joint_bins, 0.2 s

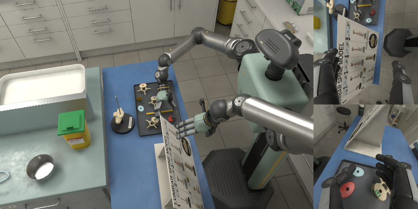R joints 57 60 -66 108 -50 27 116, 484 -103 88, -3 85 -53, 93 22 30, 48, tips 0 -34 144, 23 33 146, 0 32 146, -23 32 146. L joints 0 142 34 137 -34 38 -172, 393 146 324, 25 -26 -93, -97 -4 -25, 126, tips 0 76 145, 23 -74 147, 0 -74 147, -23 -74 147. Torso joints 716. Base. Camera 572 718 1274, -3 -61 -79, -99 10 -4

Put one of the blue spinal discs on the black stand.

123 128 122 133 136 122 124 99 128 128 128 128 128 128 128 128 128 128 128 128 128 128 128 128 128 128 128 255 128 128 128 128 128 128 128 128 128 128 128 128 128 128 128 128
